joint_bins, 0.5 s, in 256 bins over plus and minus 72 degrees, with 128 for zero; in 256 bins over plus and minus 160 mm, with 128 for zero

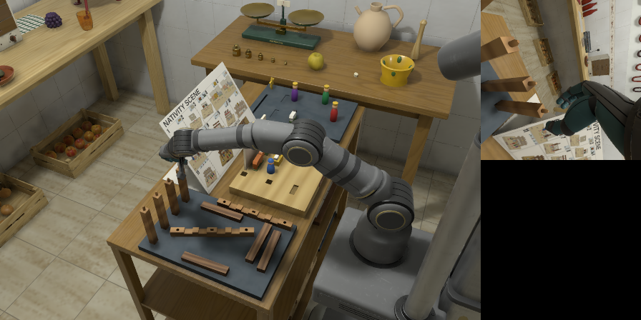R joints -13 47 -7 63 -38 40 21, 678 5 200, 1 -50 -87, 100 3 0, 36, tips 12 15 105, 17 64 105, 4 64 105. Torso joints 525. Base. Camera 36 748 1052, 37 -65 -67, -89 -46 -5

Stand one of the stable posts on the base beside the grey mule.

126 132 125 131 126 123 134 116 128 128 128 128 128 128 128 128 128 128 128 128 128
